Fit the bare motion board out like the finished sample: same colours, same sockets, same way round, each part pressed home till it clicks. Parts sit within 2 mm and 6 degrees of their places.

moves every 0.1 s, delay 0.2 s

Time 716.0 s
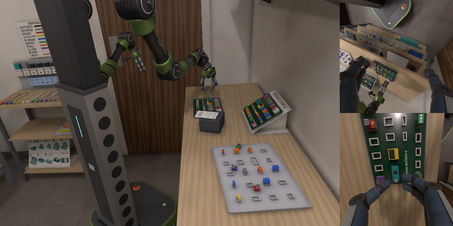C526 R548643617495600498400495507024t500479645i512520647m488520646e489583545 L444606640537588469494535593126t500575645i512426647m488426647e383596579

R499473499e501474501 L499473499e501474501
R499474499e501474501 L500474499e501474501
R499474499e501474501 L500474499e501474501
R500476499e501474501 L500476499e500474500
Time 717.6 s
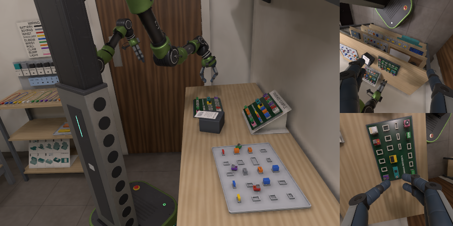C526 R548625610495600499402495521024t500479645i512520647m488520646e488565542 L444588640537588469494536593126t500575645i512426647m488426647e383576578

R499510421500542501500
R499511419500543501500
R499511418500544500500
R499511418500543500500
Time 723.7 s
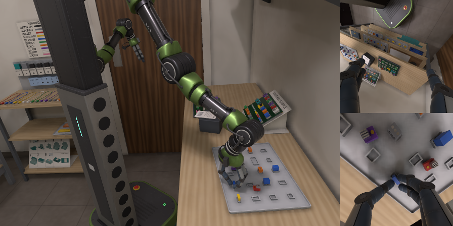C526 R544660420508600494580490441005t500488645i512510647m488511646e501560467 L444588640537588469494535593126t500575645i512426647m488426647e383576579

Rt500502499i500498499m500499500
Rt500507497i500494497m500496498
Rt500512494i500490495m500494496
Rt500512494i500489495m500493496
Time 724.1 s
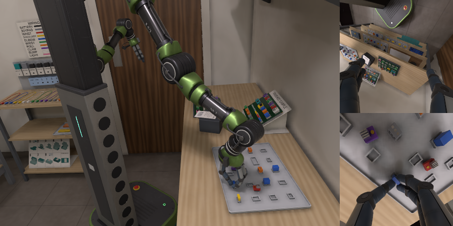C526 R544660420508600494580490441001t500490646i512509647m488506647e501560467 L444588640537588469494535593126t500575645i512426647m488426647e383576579

R499497500i500488495m500494497
R499484500499500498500t500508496
R499471501497499497500t500508497
R499470507496496495500
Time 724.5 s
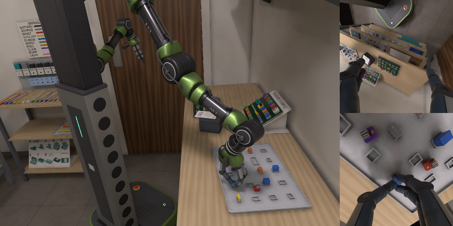C526 R544660420508600494580490441000t500494644i512508647m488503644e501560467 L444588640537588469494535593126t500575645i512426647m488426647e383576579

R500477516495491495500
R502488530496483495500
R506495544496474496500
R508499560498465498500
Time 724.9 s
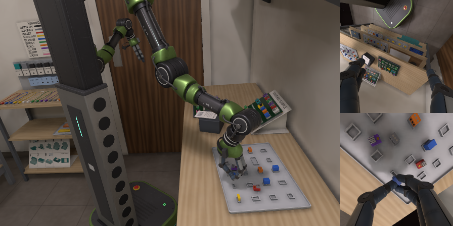C526 R544651422513599491582484445000t500494644i512508647m488502644e494566476 L444588640537588469494535593126t500575645i512426647m488426647e383576579

R509500570499460500500
R507499576500457502500
R506499578501456503500
R504499579501456504500
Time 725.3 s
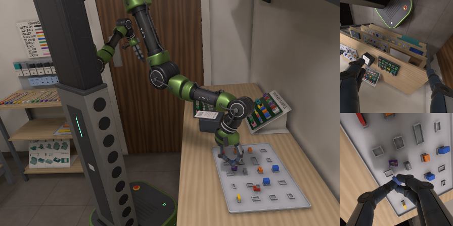C526 R547650440519598493596480479000t500494644i512508647m488502644e486572490 L444588640537588469494535593126t500575645i512426647m488426647e383576579

R503498578501456503500i500487494
R500493578501455502500
R499486578501455500500
R497475579501454499500
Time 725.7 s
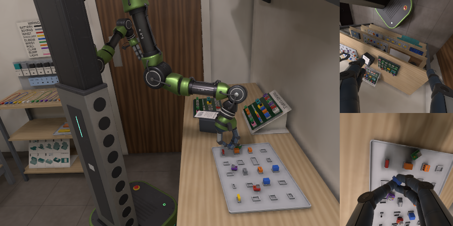C526 R550650468515599503594485531000t500494644i512508647m488502644e478575500 L444588640537588469494535593126t500575645i512426647m488426647e383576579

R495467580500454497500
R493465580500454498500
R491470580501455499500
R491480580501456502500
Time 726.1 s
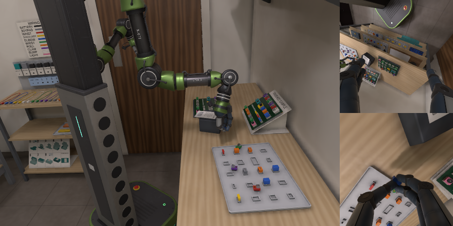C526 R550643496511599510564485576000t500494644i512508647m488502644e469576505 L444588640537588469494535593126t500575645i512426647m488426647e383576579

R489489580500457504500
R488495581499458505500
R486498581499458504500
R484501581500458504500
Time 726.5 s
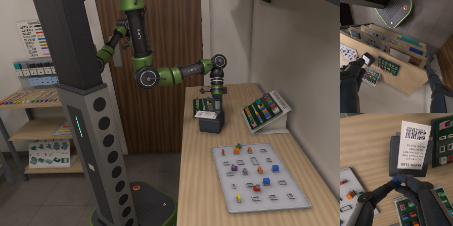C526 R547635524504599514516486598000t500494644i512508647m488502644e466576505 L444588640537588469494535593126t500575645i512426647m488426647e383576579

R482504580500458503500
R481511575500460502500
R482519568501464501500
R485527552501472501500t500507497i500486494
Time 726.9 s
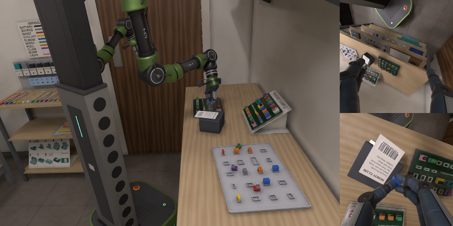C526 R542635552492599510466488593000t500494644i512508647m488502644e472575510 L444588640537588469494535593126t500575645i512426647m488426647e383576579

R489532536502480501500
R494535520502489501500
R498535509
R500526503501499500500
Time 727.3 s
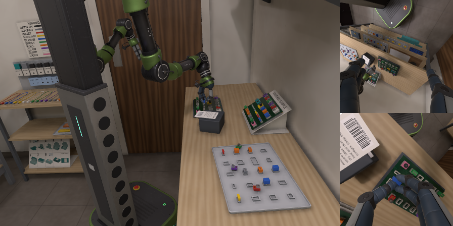C526 R536643572488599506434488575000t500494644i512508646m488502644e476574517 L444588640537588469494535593126t500575645i512426647m488426647e383576579

R500516500
R500507499
hold
hold
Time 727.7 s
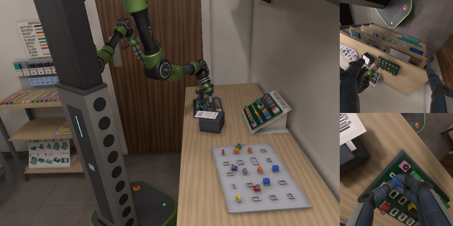C526 R536653575487599506431487572000t500494644i512507647m488502644e478574519 L444588640537588469494535593126t500575645i512426647m488426647e383576578

hold
hold
hold
R500499499
hold
hold
R500500499
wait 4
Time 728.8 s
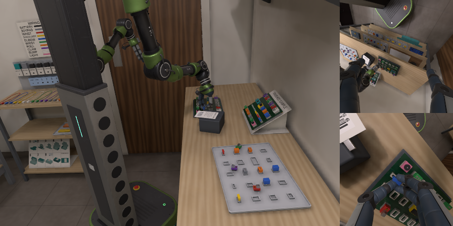C526 R536654574487599506432487572000t500494644i512507647m488502644e478574519 L444588640537588469494535593126t500575645i512426647m488426647e383576578

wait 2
R500502499t500506498i500486493
R501505498500499501500
R501506498
R501506499
R500505499
R499506499
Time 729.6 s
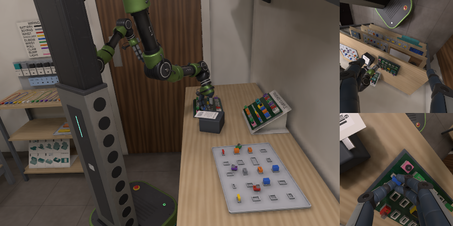C526 R537655574486599506431486571000t500493645i512507646m488502644e478573520 L444588640537588469494535593126t500575645i512426647m488426647e383576578

R499506499
R499507499
hold
hold
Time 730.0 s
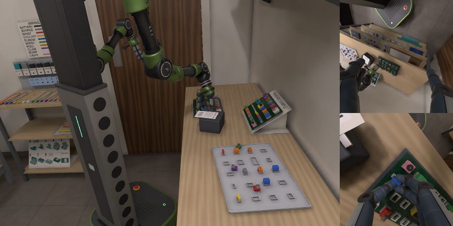C526 R537657574486599506431486571000t500493645i512506646m488502644e479573521 L444588640537588469494535593126t500575645i512426647m488426647e383576578

R499502498t500508497i500488495m500497499
R499500498
hold
R498500498
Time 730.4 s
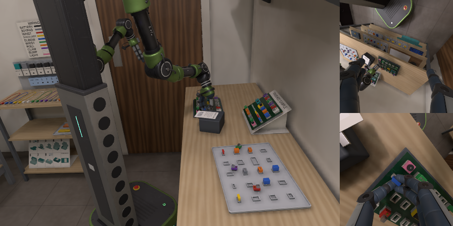C526 R537657574486599506431486571000t500493645i512506645m488502644e479573521 L444588640537588469494535593126t500575645i512426647m488426647e383576579

hold
hold
hold
R499500499t500504498i500494497m500498499
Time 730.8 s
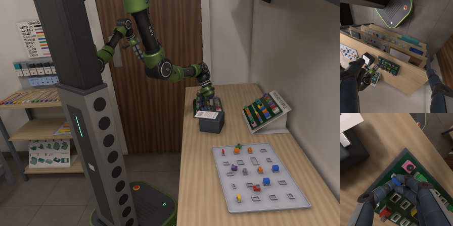C526 R537657574486599506431486571000t500493645i512506646m488502644e479573521 L444588640537588469494535593126t500575645i512426647m488426647e383576579

R499499499t500499500i500499500m500499500
R499498499t500498500i500501500m500502500
R499496499t500497500i500503500m500503500
R499492499t500496500i500504500m500505500
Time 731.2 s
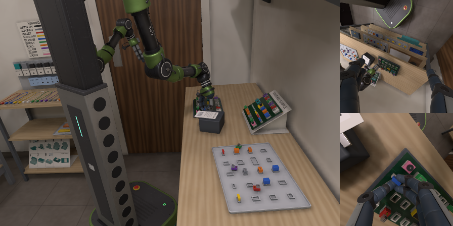C526 R537657574486599506431486571000t500492645i512507646m488502644e479573521 L444588640537588469494535593126t500575645i512426647m488426647e383576578

R499487499
R500484499i500502499m500504500
R500485499
R500490499t500499500i500501500m500503501
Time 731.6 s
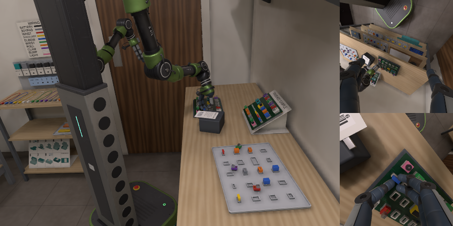C526 R537654574486599506431486571004t500488645i512511646m488506644e478574520 L444588640537588469494535593126t500575645i512426647m488426647e383576578

Rm500504502
Rm500504502
Rt500499500
Rm500502501
R499499500500499500500t500504500i500497500m500497500
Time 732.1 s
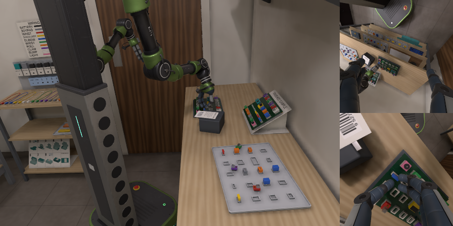C526 R537651574486599506431486571008t500487645i512512646m488511646e478574519 L444588640537588469494535593126t500575645i512426647m488426647e383576579

R498499500500490498500m500496500
R497499499500479495500i500496500
R496500498500464492500t500504500i500496500m500496500
R495500498500454490500t500504500i500496500m500496500
R495499498500455490500t500504500i500496500m500496500
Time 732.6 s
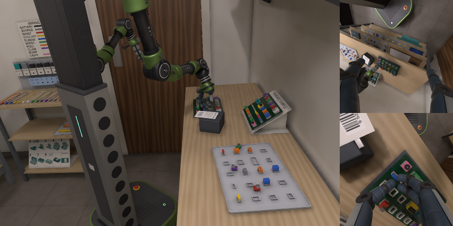C526 R537651574488599505424488564002t500490645i512510646m488509646e476574518 L444588640537588469494535593126t500575645i512426647m488426647e383576578

R496499498500463491500t500502500i500499500m500499500
R498502498500477494500t500509495i500493497m500493497
R500506499t500518490i500486493m500486493
R501508500t500524485i500481490m500481490
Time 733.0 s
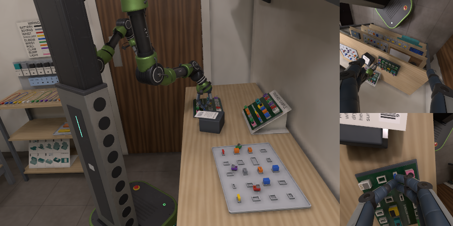C526 R535651574497600500402498518000t500494645i512506646m488505646e469575509 L444588640537588469494535593126t500575645i512426647m488426647e383576578

R500509499t500521487i500483491
R498508499
R497509499
R496509498
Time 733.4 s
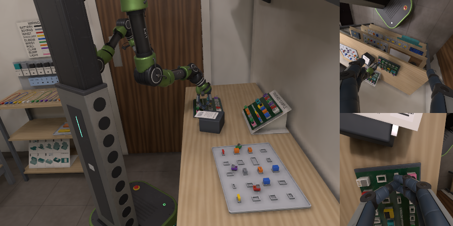C526 R536653574500600500400500508000t500500642i512502645m488501645e468576508 L444588640537588469494535593126t500575645i512426647m488426647e383576579

R497509498
hold
R499505498i500486493
R499500498
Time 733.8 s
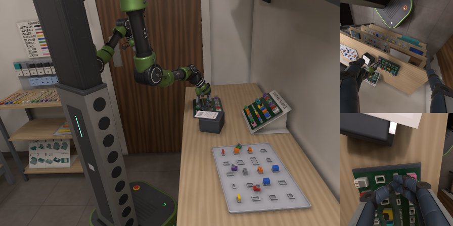C526 R535655574501600500400501508000t500500642i512502644m488501644e468576508 L444588640537588469494535593126t500575645i512426647m488426647e383576579

R500493498
R500487500
R500482503i500485492
R499483507
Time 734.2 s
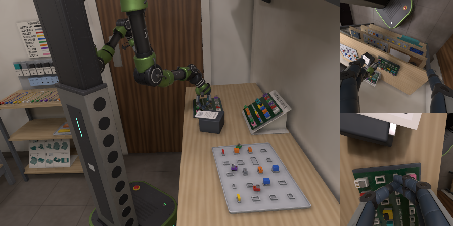C526 R535654574500600500400500509000t500500642i512502644m488501644e468576508 L444588640537588469494536593126t500575645i512426647m488426647e383576579

R500486510
R500492509
hold
R500499501
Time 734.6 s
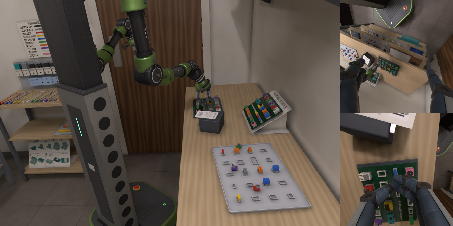C526 R535648576500600500400500509000t500500642i512502644m488501644e468576508 L444588640537588469494535593126t500575645i512426647m488426647e383576579

hold
hold
hold
hold
R500492497500501500500t500514491i500488493m500488493
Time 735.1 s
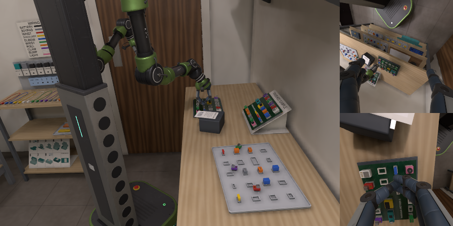C526 R535648577500600500400500509000t500500642i512502644m488501644e469575509 L444588640537588469494535593126t500575645i512426647m488426647e383576579

R502484493500502500500t500500498i500500498m500501498
R505473482500505501500t500483503i500515502m500515502
R509467469500509501500t500478503i500519502m500519502
R513466451500515501500t500480504m500518503
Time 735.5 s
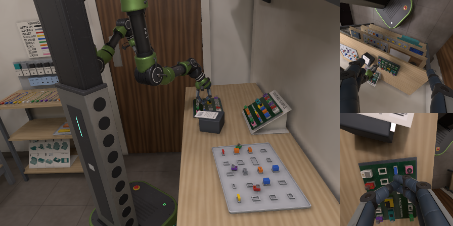C526 R536646576500600500400500510000t500499642i512503644m488502644e468576509 L444588640537588469494535593126t500575645i512426647m488426647e383576579

R518471437500519500500m500511501
R521481427500522500500
R523490423500524500500
R523497421500524501500
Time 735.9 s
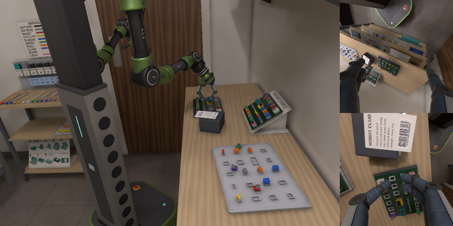C526 R540635562499600500403499524025t500478645i512520646m488520647e464576503 L444588640537588469494536593126t500575645i512426647m488426647e383576579

R523500420500524501500
R523503420499524501500
R523507419499525500500
R523516419499525500500
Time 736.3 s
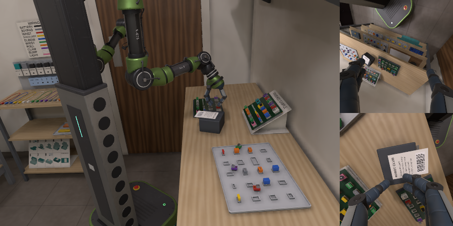C526 R547632535498600502414497551027t500477646i512522646m488522647e458575500 L444588640537588469494536593126t500575645i512426647m488426647e383576579

R524525419499525500500
R524534419499525500500
R524537420499524500500
R524533419500524500500
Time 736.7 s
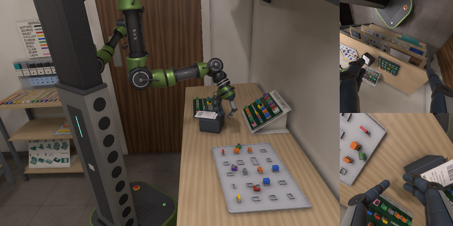C526 R555637507498600503433496574027t500477646i512522646m488522647e460575504 L444588640537588469494535593126t500575645i512426647m488426647e383576579

R524525419500524500500
R524514419500525499500
R523506420499525499500
R522501421499524500500
